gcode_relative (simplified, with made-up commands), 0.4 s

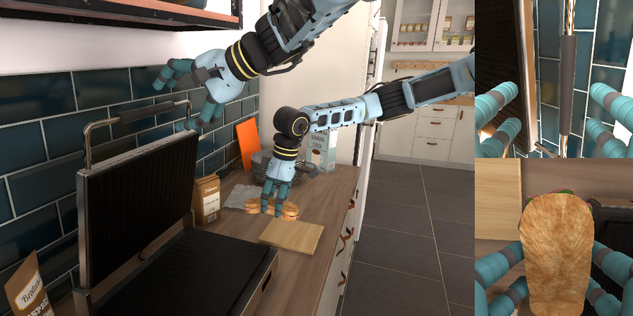R 541 -148 161, 16 3 -99, -4 100 3, 43, tips 18 -28 131, 19 31 132, -19 29 131, -19 -28 131. L 656 100 452, 87 -5 -49, 49 -2 87, 61, tips 19 39 131, 19 -39 131, -19 -39 131, -19 38 131. Camera 342 596 540, 36 -88 -31, -93 -37 -1

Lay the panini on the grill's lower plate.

T1 G91 G1 X48.6 Y81.3 Z-2.8 A-0.5 B-4.1 C8.6 S27.7
T1 M100 (ring) 0.0 -0.9 0.0
T2 G91 G1 X-0.2 Y0.5 Z0.1 A0.0 B0.0 C0.0 S61.8
